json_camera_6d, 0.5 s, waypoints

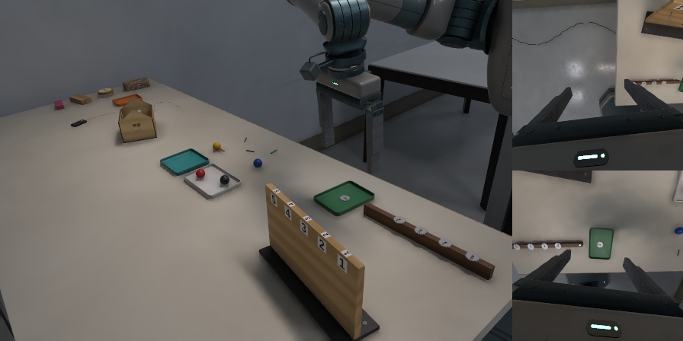R 186 -36 815, 15 84 52, -46 -40 79, 128. L 386 55 428, 8 87 49, -68 -31 66, 128. Camera 499, -8 -87 -49
{"right": {"position": [0.186, -0.036, 0.815], "rotation": [-0.875, 0.360, -0.323, -0.459, -0.404, 0.791], "gripper": 0.128}, "left": {"position": [0.386, 0.055, 0.428], "rotation": [-0.727, 0.388, -0.567, -0.682, -0.310, 0.662], "gripper": 0.128}}

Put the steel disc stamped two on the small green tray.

{"done": true}
